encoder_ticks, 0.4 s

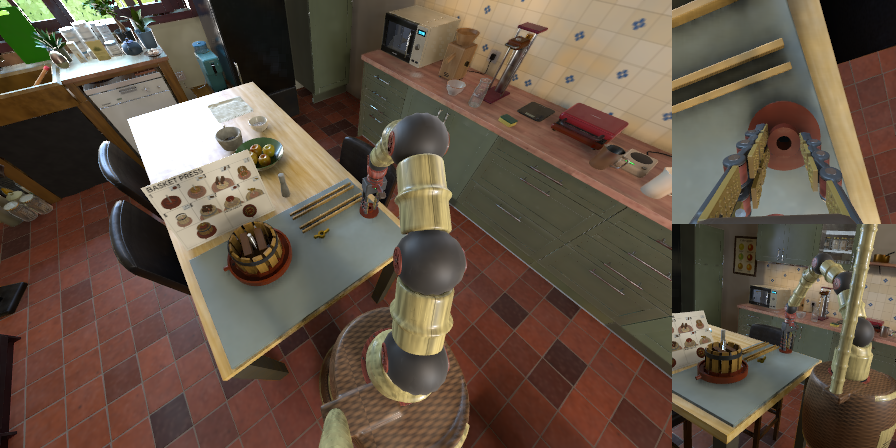R joints 19 36 23 82 0 40 -18, 641 -210 55, -1 0 -100, -2 -100 0, 36. Torso joints 356. Base. Camera 50 163 911, 53 -18 -83, -33 -94 0
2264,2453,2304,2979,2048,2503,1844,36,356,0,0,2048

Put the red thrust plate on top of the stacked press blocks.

2188,2365,2312,3049,2048,2512,1920,0,356,0,0,2048
